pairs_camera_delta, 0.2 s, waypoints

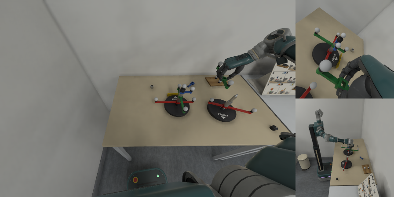R 431 -116 572, 1 61 79, -99 -12 11, 20, tips 15 28 124, 24 63 125, 5 63 125, -10 42 56, -22 42 51. Base. Head -8 52. Camera 629, -1 -61 -79

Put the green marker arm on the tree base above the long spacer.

position x=-1 y=+0 z=-1 rotation rx=+0.1 ry=+0.0 rz=-0.1 grip=-15 thumb thumb_x=+0 thumb_y=+25 thumb_z=-8 index index_x=-2 index_y=-12 index_z=-4 middle middle_x=+0 middle_y=-13 middle_z=-6 ring ring_x=+0 ring_y=-1 ring_z=+1 little little_x=+1 little_y=-1 little_z=+1 | base forward=-3 left=-12 turn_left=-4.9 | head pan=+0.1 tilt=+0.0
